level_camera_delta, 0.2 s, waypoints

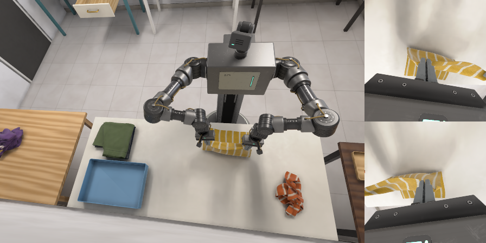R 12 1226 421, 15 97 -17, -98 17 12, 2. L 243 1226 380, -19 97 -13, -98 -17 13, 2. Base. Camera 2270, -11 90 43, 99 12 0

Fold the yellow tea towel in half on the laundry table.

R503520518499501500498 L503520519499500500498 B500500500
